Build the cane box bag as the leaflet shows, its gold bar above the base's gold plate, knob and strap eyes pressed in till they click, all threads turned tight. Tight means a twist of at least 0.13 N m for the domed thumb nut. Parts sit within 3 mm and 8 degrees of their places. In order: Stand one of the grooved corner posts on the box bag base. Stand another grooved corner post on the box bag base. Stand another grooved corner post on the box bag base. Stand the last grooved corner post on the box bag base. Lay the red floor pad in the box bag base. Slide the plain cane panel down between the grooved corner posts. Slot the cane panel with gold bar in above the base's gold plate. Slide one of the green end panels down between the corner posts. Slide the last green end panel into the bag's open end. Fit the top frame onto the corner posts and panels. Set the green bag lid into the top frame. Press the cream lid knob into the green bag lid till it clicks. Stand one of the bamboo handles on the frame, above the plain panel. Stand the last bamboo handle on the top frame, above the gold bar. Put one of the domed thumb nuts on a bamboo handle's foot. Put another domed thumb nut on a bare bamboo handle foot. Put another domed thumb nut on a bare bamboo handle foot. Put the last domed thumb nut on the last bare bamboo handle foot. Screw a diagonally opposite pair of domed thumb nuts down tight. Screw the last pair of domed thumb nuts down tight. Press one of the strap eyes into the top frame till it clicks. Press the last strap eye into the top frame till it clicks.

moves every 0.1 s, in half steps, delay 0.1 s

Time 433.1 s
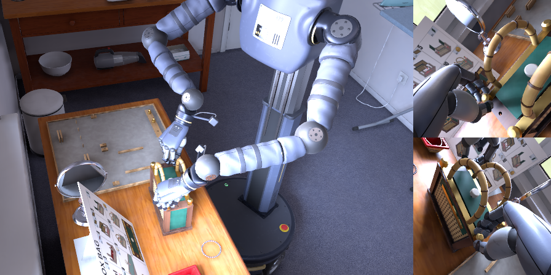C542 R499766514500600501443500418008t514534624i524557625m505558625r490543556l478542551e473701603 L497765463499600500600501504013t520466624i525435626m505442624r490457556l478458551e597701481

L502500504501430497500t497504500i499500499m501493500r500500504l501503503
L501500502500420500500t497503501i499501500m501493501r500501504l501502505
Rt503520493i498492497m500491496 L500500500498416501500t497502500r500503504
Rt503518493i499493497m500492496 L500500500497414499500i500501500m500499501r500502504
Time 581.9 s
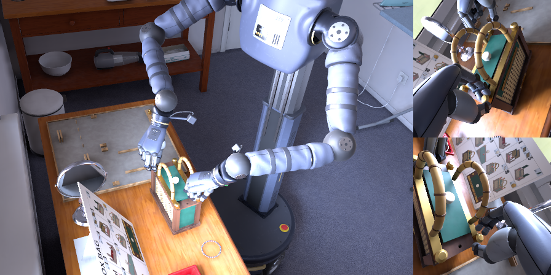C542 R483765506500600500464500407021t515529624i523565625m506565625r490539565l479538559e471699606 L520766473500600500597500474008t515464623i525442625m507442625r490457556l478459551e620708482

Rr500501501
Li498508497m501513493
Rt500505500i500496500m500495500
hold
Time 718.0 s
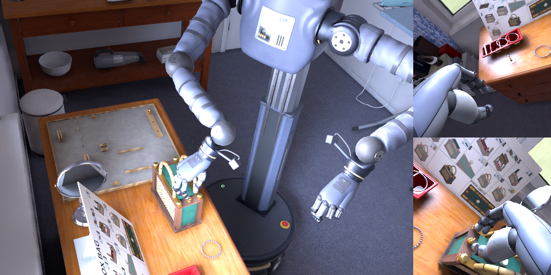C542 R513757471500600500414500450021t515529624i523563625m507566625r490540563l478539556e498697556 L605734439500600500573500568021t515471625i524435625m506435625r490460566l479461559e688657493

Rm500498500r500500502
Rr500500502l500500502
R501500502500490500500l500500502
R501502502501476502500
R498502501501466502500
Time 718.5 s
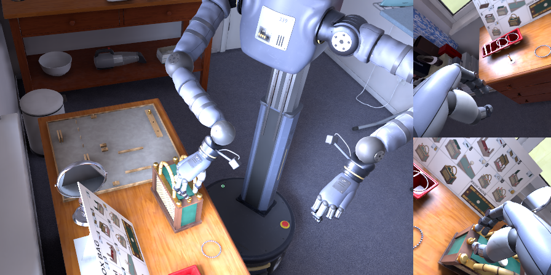C542 R513757471500600500416500445020t515530624i524564625m507564625r490540565l479539559e496697557 L605734439500600500573500568021t515471625i524435625m506435625r490460566l479461559e688657493

R498502501501464502500e470490515
R500502500501462502500
R500502500501462502500
R500502500501464502500
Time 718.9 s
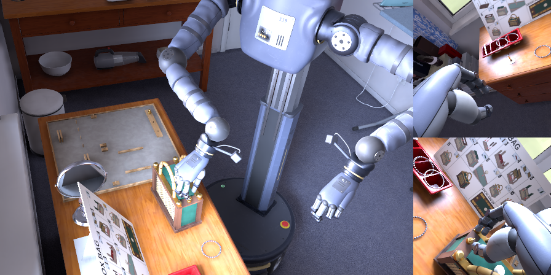C542 R513758471498600501435499424020t515530624i524564625m507564625r490540566l479539559e490695560 L605734439500600500573500568021t515471625i524435625m506435625r490460566l479461559e688657493

R500502500500464500500
R500502500500464500500
R500502500501462502500e476484510
R501502502501462502500
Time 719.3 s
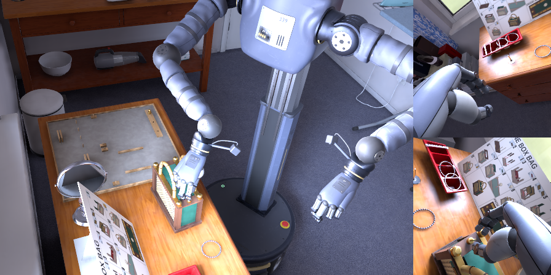C542 R513758471496600501458499409020t515530624i524564625m507564625r490540566l479539559e485693563 L605734439500600500573500568021t515471625i524435625m506435625r490460566l479461559e688657493

R500502500501464502500
R500502500501464502500
R500502500501464502500
R498502501500464500500
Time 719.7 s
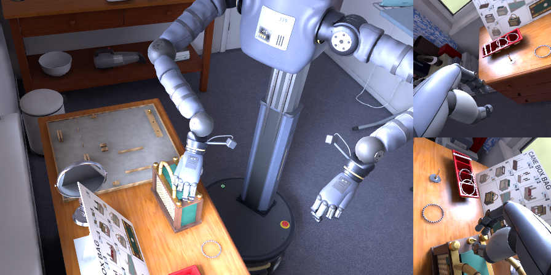C542 R513759471494600500485499401020t515530624i524564625m507564625r490540566l479539559e482690564 L605734439500600500573500568021t515471625i524435625m506435625r490460566l479461559e688657493

R500502500500464500500
R500506500501472502500e492482497
R500516500501486502500
R500520500
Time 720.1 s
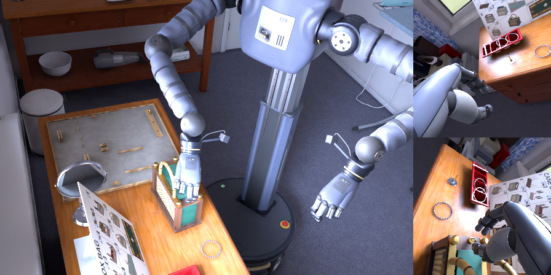C542 R513760471493600499508500400020t515530624i524564625m507564625r490540566l479539559e480687564 L605734439500600500573500568021t515471625i524435625m506435625r490460566l479461559e688657493

R501520502
R500514500
R501510502
hold
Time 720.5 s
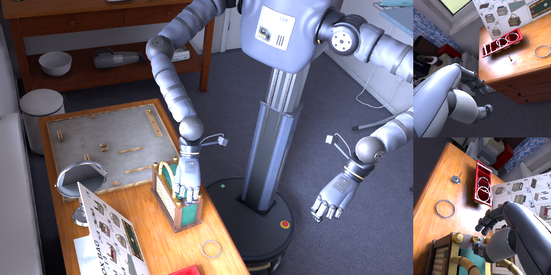C542 R513764471493600499509500400020t515530624i524564625m507564625r490540566l479539559e481689564 L605734439500600500573500568021t515471625i524435625m506435625r490460566l479461559e688657493

hold
R500500500
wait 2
Rt500505500i500496500m500495500
hold
Rt500505500i500496500m500495500
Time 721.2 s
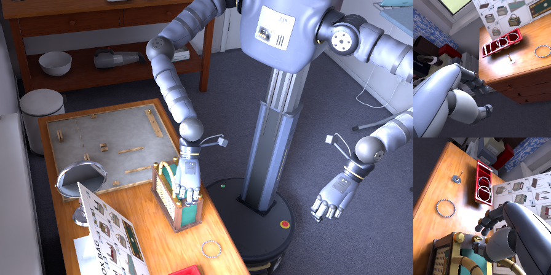C542 R513764471493600499508500400013t515533624i524561625m507560625r490540566l479539559e481689564 L605734439500600500573500568021t515471625i524435625m506435625r490460566l479461559e688657493

Rt500505500i500495500m500495500
Rt500504500m500495500
Rt500505500i500495500m500494500
Rt500505500i500495500m500494500
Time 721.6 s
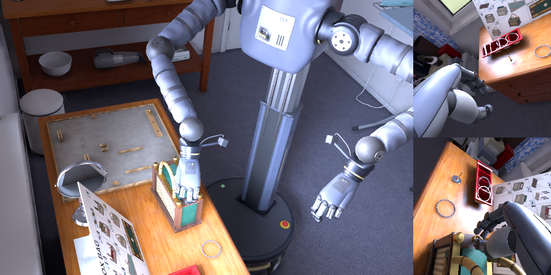C542 R513764471493600499508500400003t515537625i524556625m507554626r490540566l479539559e481689564 L605734439500600500573500568021t515471625i524435625m506435625r490460566l479461559e688657493

Rt500506500i500495500
Rt500504498i500499499m499498498
Rt501507497i499499499m499497497r500501498l500500498
Rt501506497r500500497
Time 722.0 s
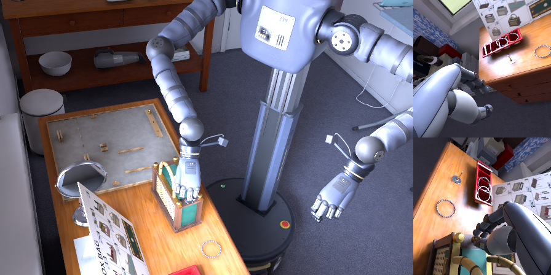C542 R513764471493600499508500400000t515539625i524554625m506553626r490540565l479539559e481689564 L605734439500600500573500568021t515471625i524435625m506435625r490460566l479461559e688657493

Rt500504499m500497499l501500497
Rr499500497l501501498
Rt500504499
Rm500498499r500501498l500501499
